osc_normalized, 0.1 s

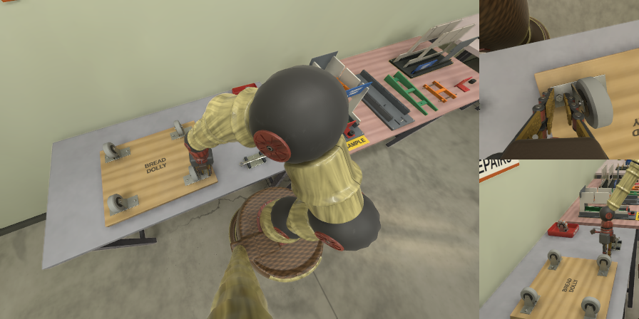R 354 253 50, 0 9 -100, 8 99 8, 20. Camera 32 176 796, 41 -13 -91, -29 -96 0

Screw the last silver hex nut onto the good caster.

[0.000, 0.000, 0.000, 0.000, 0.000, 0.000, 0.99]
